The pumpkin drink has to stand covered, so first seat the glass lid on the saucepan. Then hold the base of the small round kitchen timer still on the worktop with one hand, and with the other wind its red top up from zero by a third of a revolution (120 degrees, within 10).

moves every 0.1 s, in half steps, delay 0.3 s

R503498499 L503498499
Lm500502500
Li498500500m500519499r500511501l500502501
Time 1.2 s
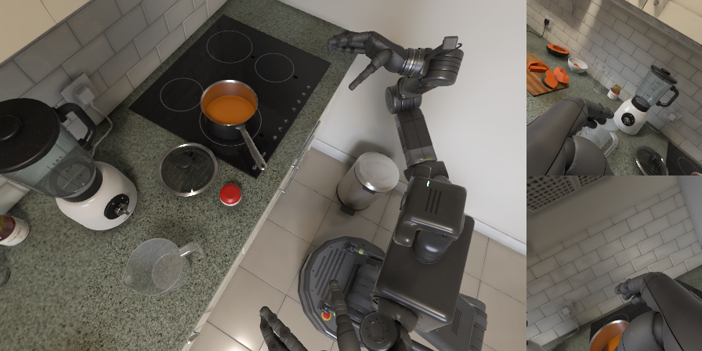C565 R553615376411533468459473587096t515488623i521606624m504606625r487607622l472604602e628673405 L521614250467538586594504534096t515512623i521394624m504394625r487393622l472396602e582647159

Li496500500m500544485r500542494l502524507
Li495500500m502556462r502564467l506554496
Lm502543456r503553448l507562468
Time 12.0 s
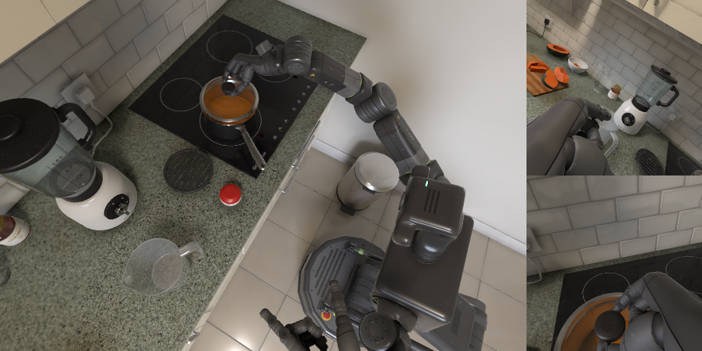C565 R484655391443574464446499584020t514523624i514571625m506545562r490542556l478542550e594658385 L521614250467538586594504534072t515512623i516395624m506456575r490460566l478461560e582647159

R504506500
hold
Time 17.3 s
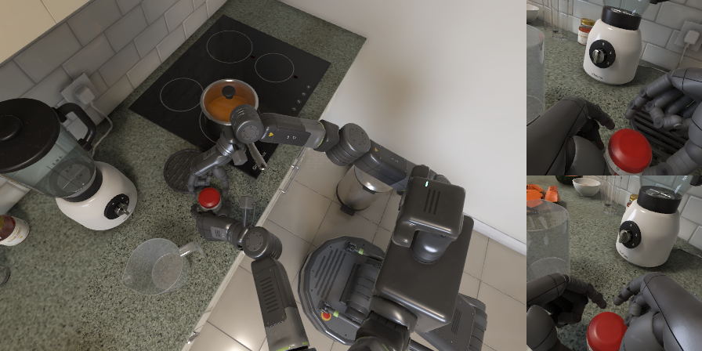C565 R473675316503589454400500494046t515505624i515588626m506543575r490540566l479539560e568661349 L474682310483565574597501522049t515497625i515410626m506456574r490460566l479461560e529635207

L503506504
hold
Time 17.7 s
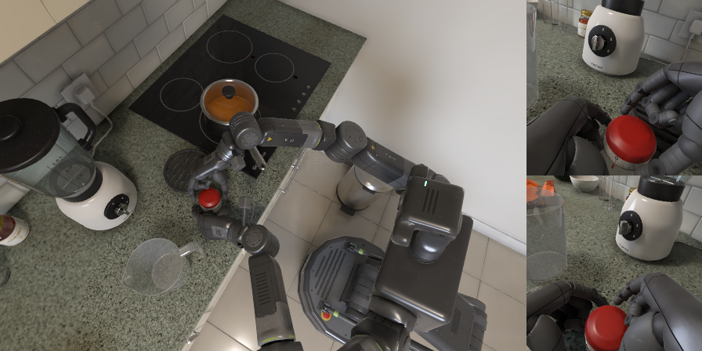C565 R472681316502588453400500495047t515504625i515589626m506543574r490540566l479539560e569664353 L473689312482566573597501523050t515497624i515409626m506456574r490460566l478461560e523642208

hold
hold
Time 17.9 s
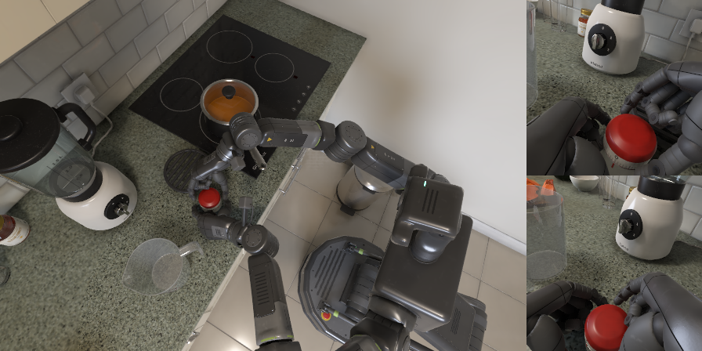C565 R472681316502588453400500495047t515504625i515589626m506543574r490540566l479539560e569664353 L473689313482565574597501523050t515497624i515409626m506456574r490460566l478461560e523642208

hold
R504498500 L504496500
L504494500
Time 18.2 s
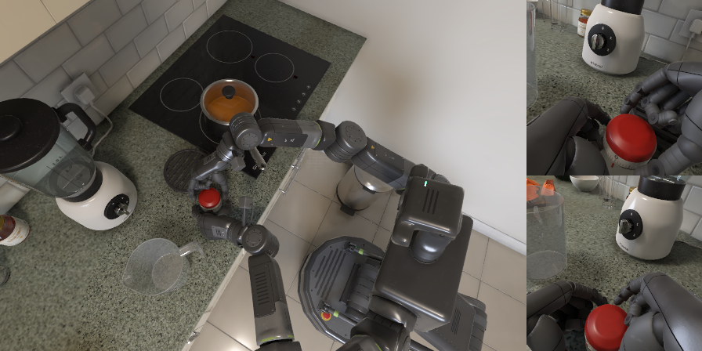C565 R472681316502588453400500495047t515504625i515589626m506543574r490540566l479539560e569664353 L473690313482565573597501523050t515497624i515409626m506456574r490460566l478461560e523642208

hold
hold
hold
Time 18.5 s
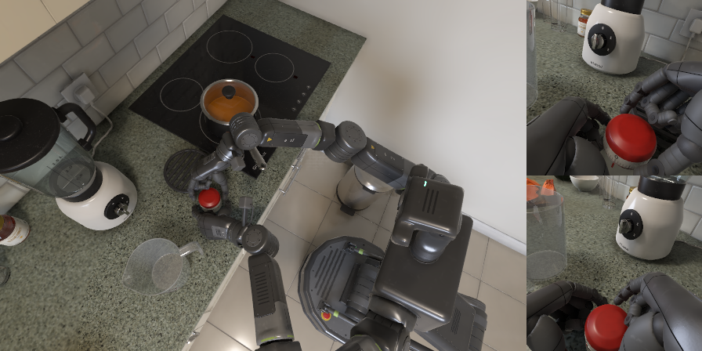C565 R472681316502588453400500495047t515504625i515589626m506543574r490540566l479539560e569664353 L473689313482565573597501523050t515497624i515409626m506456574r490460566l478461560e523642208

R504498500t500504500i500495500 Lt500494500i500504500
Rt500510500i500489500 Lt500489500i500510500
Rt500511500i500489500 Lt500488500i500511500
Rt500509500i500496500 Lt500491500i500510500
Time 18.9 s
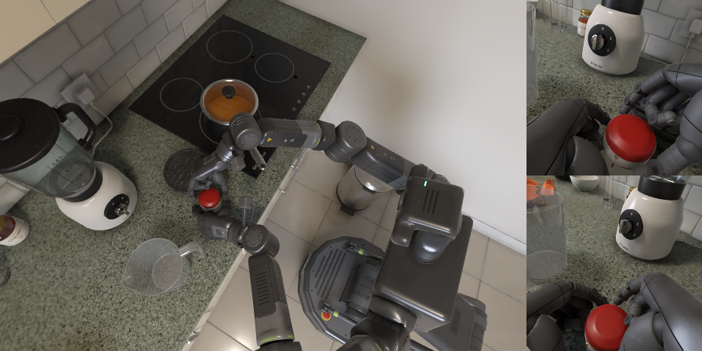C565 R472681316502588453400500495047t515504625i515589626m506543574r490540566l479539560e569664353 L473689313482565573597501523050t515497624i515409626m506456574r490460566l478461560e523642208

Rt500504500i500494500l500500499 Li500505500m500500499r500500499
Rt501516499i502482498m500500497r500500497l500500497 Lt501482498i502517498m500500497r500500497l501500497
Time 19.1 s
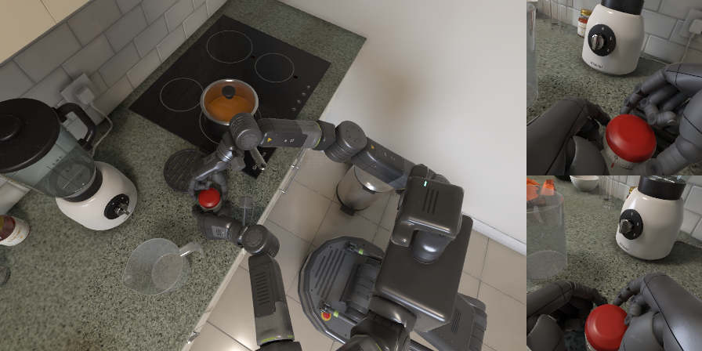C565 R472681316502588453400500495041t515507625i515584626m506543574r490540566l479539560e569664353 L473689313482565573597501523043t515493624i515413626m506456574r490460566l478461560e523642208

Rt502527496i503470494l501500497 Lt502470494i503528494
Rt502530494i503468492m500500497r500500497 Lt502469494i503529494m500500497r500500497
R506498501500504500500t502532493i503467492m500500497r500500497l501501497 Lt503466492i503532492m500500497r500500497l501500497
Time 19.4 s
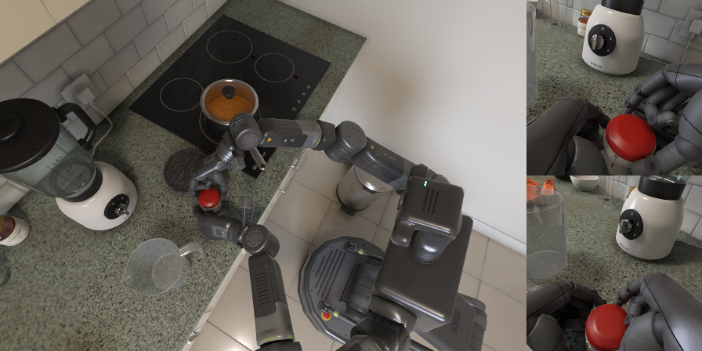C565 R472681316502588453400500495038t515510625i515583626m506544574r490540566l478539559e569664353 L473689312482565573597501523037t515489625i515417626m506456574r490460566l478461560e523642208

R507500499500512500500t502532493m500500497 L504498502m500500497r500500497e491510500
R506500501500522500500m500500497r500500497 Lm500500497r500500497e489514499
